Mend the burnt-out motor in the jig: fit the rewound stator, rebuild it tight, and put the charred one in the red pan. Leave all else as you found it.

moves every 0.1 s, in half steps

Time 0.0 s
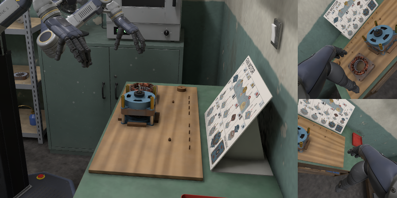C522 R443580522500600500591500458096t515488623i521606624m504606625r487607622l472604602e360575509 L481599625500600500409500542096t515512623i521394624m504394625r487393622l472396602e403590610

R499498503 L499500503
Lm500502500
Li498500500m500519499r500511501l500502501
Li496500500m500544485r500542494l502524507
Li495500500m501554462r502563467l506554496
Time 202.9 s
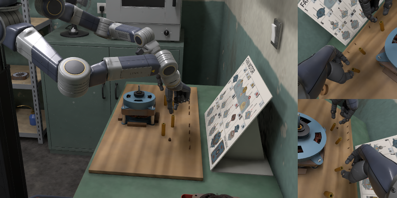C522 R527637554500600500549501587010t515529624i515565625m506543574r490541566l478539560e447586496 L522637604500600500409500542010t515471624i515435625m506456575r490460566l478461560e450588678

R497530499 L498530501e498508496
R496528502502500499500 L497528499502498499500
R496522502 L497524499
R497518499 L497520499499500498500
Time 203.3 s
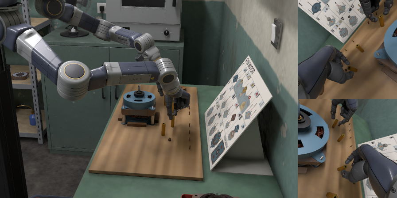C522 R527643554500600500549500587010t515529624i515565625m506543574r490541566l478539560e446589497 L522643604500600500409500541010t515471624i515435625m506456575r490460566l478461560e449590677

R497514499t500504500i500497500 L498516501t500496500i500503500
R497508499 Lt500495500i500504500
R497502499500498500500t500504500i500496500 L497500499500498500500i500504500
Rt500504500i500496500 Lt499496500i500505500
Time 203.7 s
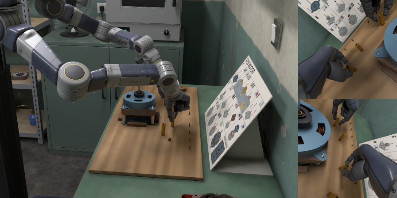C522 R527645554500600500549500587004t515533624i515561625m506543574r490541566l478539560e446590498 L523645604500600500409500541004t515466624i516439625m506456575r490460566l478461560e448591677

R498498501499502498500t500504500i501496500 L497500499500502500500t500496500i501505500
Rt500504500i501496500 Lt500498500i501505500
R497498499t500502499i500498499 Lt501495498i501505498m500500499r500500499
Rt501508497i501492497m500500498r500500498l501500498 Lt501488496i501511496m500500497r500500497l501500497
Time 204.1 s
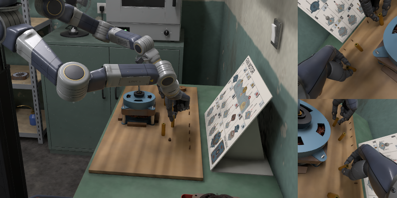C522 R527645554500600500550500587001t515535624i516559625m506543574r490541566l478539560e446590498 L522645604500600500409500542001t515465624i516442626m506456574r490460566l478461560e448591677

Rt501515495i502486495m500500497r500500497 Lt502482493i503516493
Rt502516494i503485494m500500497r500500497l501500497 L497498499t502483494i503515494m500500497r500500497
Rm500500497r500500497 Lt502483494i503516494m500500497r500500497l501500497
R496496500i503485494m500500497r500500497l501500498 Lm500500497r500500497
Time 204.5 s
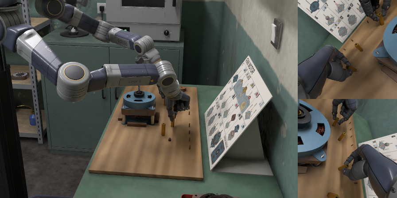C522 R527645554500600500550500587000t515537624i517558625m506544570r490540562l479539556e446590498 L522645604500600500409500542000t515464624i517442625m506456570r490460562l479461555e448591677

Ri502485494m500500497r500500497l501500498 L497496499m500500497r500500497l500499498
Rt502515495m500500497r500500497l500500498 Lm500500497r500500497l500500498
L497498499
Rm500500497r500501497l500500498 Lt503484494m500500497r500499498l500499498
